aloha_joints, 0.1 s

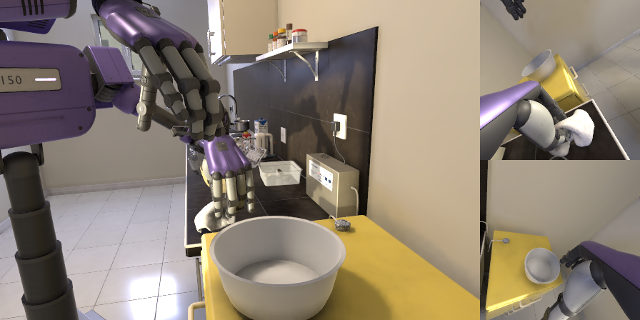R joints 102 13 -79 90 -116 94 -107, 801 30 1293, 0 0 -100, 100 0 0, 168, tips 26 -18 216, 37 182 218, 7 183 219, -22 184 213, -49 181 180. L joints 32 47 -29 122 53 -78 12, 668 310 971, 0 1 -100, -82 57 0, 14, tips 26 -53 217, 38 -89 220, 7 -98 220, -22 -89 213, -49 -155 191. Torso joints 550. Camera 1265 -392 1367, -57 78 -25, 81 58 -4
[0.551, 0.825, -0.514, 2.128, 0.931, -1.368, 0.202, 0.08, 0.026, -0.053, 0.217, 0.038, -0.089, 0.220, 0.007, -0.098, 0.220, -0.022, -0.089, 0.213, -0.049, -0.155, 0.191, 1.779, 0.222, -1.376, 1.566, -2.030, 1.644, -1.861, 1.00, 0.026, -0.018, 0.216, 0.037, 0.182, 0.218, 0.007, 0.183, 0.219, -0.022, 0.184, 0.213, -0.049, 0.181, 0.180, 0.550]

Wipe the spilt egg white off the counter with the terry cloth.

[0.530, 0.825, -0.518, 2.117, 0.920, -1.344, 0.193, 0.00, 0.029, -0.082, 0.208, 0.036, -0.073, 0.214, 0.008, -0.089, 0.216, -0.022, -0.089, 0.213, -0.048, -0.156, 0.192, 1.779, 0.222, -1.376, 1.565, -2.030, 1.644, -1.862, 1.00, 0.026, -0.018, 0.216, 0.037, 0.182, 0.218, 0.007, 0.183, 0.219, -0.022, 0.184, 0.213, -0.049, 0.181, 0.180, 0.550]
